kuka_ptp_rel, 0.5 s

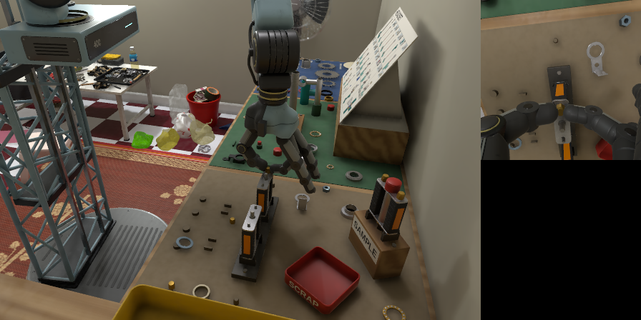R joints -19 63 -52 113 74 47 -60, 618 -207 881, 0 0 -100, 96 -29 0, 6, tips 0 -16 158, 30 104 172, 0 13 160, -30 108 170. Torso joints 621. Base. Camera 634 -916 1359, -10 84 -54, 99 12 0

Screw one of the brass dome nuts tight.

PTP_REL {A1 -1.86, A2 2.25, A3 -2.88, A4 -0.05, A5 2.25, A6 2.80, A7 31.91}
GRIP(0.0)
SET_index({index_x 0.0, index_y -6.6, index_z 2.9})
SET_middle({middle_x 0.0, middle_y -1.0, middle_z -0.1})
SET_ring({ring_x 0.0, ring_y -8.4, ring_z 4.2})
